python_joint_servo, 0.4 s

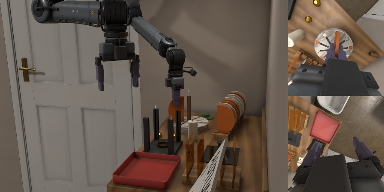R joints -39 -8 13 131 50 -92 -13, 160 -350 1120, 0 0 -100, -78 -62 0, 94. L joints -23 21 -25 94 -17 -63 -105, 204 200 926, 0 0 -100, -47 88 0, 12. Torso joints 786. Base. Camera 542 -1247 1310, -31 92 -23, 95 31 -3
right.servo_j([-0.681, -0.139, 0.221, 2.291, 0.865, -1.611, -0.223])
right.gripper.move(0.094)
left.servo_j([-0.404, 0.368, -0.428, 1.634, -0.304, -1.094, -1.834])
left.gripper.move(0.012)
torso.move(0.786)
base.move(0.000, 0.000, 0.000)

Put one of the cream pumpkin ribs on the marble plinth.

left.servo_j([-0.405, 0.367, -0.428, 1.635, -0.303, -1.094, -1.833])
left.gripper.move(0.027)
